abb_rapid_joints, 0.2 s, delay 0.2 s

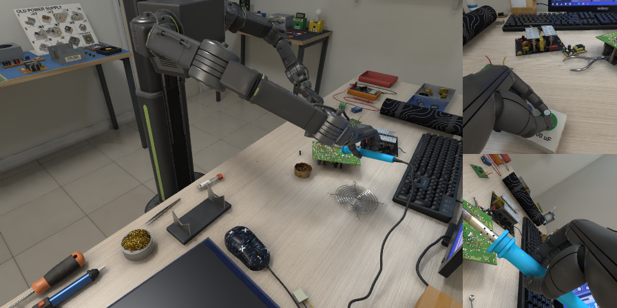R joints 90 26 -124 52 12 31 66, 704 -117 119, 39 26 -88, 30 87 39, 16, tips 12 23 104, 18 51 106, 3 51 105, -11 50 102, -23 47 92. L joints 50 65 -83 114 21 -30 106, 497 186 38, 12 -59 -80, -98 -21 1, 0, tips 13 -30 105, 13 -48 106, 6 -37 57, -8 -35 50, -18 -34 46. Torso joints 670. Base. Camera 689 -849 553, -39 72 -57, 88 48 -1
T_ROB_R: MoveAbsJ [89.8,25.9,-124.2,52.4,12.2,30.9,66.2], vmax, fine, tool0;
T_ROB_R: g_MoveTo 15.7;
T_ROB_R: Set_thumb [12.2,22.6,104.3];
T_ROB_R: Set_index [17.8,51.0,105.6];
T_ROB_R: Set_middle [3.2,50.9,105.5];
T_ROB_R: Set_ring [-10.6,49.9,102.4];
T_ROB_R: Set_little [-22.8,47.4,91.8];
T_ROB_L: MoveAbsJ [49.9,65.3,-82.5,113.8,20.8,-30.1,106.2], vmax, fine, tool0;
T_ROB_L: g_MoveTo 0.0;
T_ROB_L: Set_thumb [12.8,-30.2,104.6];
T_ROB_L: Set_index [13.2,-48.4,106.0];
T_ROB_L: Set_middle [5.5,-36.8,57.3];
T_ROB_L: Set_ring [-8.0,-34.5,50.3];
T_ROB_L: Set_little [-18.0,-33.8,45.8];
Set_torso [669.8];
Set_base [0.0,0.0,0.0];

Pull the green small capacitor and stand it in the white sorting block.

T_ROB_R: MoveAbsJ [89.8,26.0,-124.2,52.4,12.2,30.9,66.2], vmax, fine, tool0;
T_ROB_R: g_MoveTo 0.6;
T_ROB_R: Set_thumb [10.8,36.7,100.4];
T_ROB_R: Set_index [16.9,42.3,102.8];
T_ROB_R: Set_middle [3.7,48.5,104.3];
T_ROB_R: Set_ring [-10.2,47.5,101.8];
T_ROB_R: Set_little [-22.7,47.7,91.7];
T_ROB_L: MoveAbsJ [48.8,64.6,-82.3,112.8,19.4,-29.5,106.7], vmax, fine, tool0;
T_ROB_L: Set_thumb [12.9,-35.0,103.4];
T_ROB_L: Set_index [14.4,-41.8,104.2];
T_ROB_L: Set_middle [5.5,-36.8,57.0];
T_ROB_L: Set_ring [-8.1,-33.7,50.9];
T_ROB_L: Set_little [-17.8,-33.9,45.9];
